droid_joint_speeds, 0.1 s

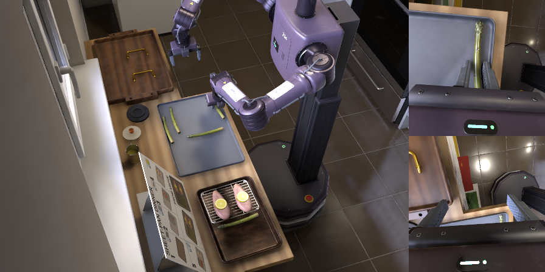R joints 121 38 -133 102 -74 19 -122, 468 -267 152, -10 -15 -98, -99 5 9, 110. L joints 78 20 -105 103 -50 -11 -103, 379 -74 20, 0 -39 -92, -100 -1 0, 21. Torso joints 778. Base. Camera 803 1324 1592, -16 -61 -78, -96 26 -1

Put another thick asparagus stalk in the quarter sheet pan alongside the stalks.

[0.00, 0.00, 0.00, 0.00, 0.00, 0.00, 0.00, 0.00, 0.00, 0.00, 0.00, 0.00, 0.00, 0.00, 0.00, 0.92, 0.000, 0.000, 0.000, 0.00]
